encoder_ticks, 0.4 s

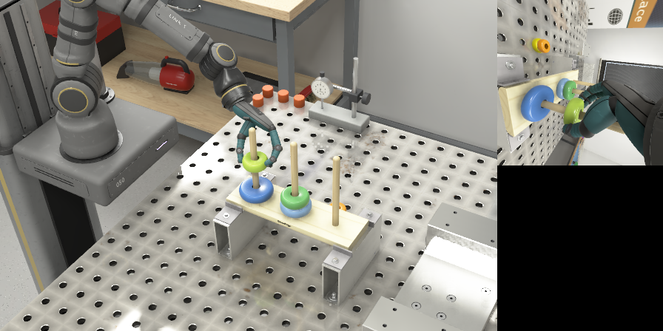R joints -33 8 -15 120 -79 35 48, 515 17 209, 20 -68 -71, 96 28 0, 45, tips 13 10 104, 18 69 105, 3 67 105. Torso joints 586. Base. Camera 1154 -917 1114, -45 63 -63, 84 53 -6
1672,2137,1872,3409,1154,2445,2598,45,13,10,104,18,69,105,3,67,105,586,0,0,2048

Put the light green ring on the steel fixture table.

1681,2047,1892,3294,1367,2538,2305,30,14,23,103,18,59,104,3,62,104,586,0,0,2048
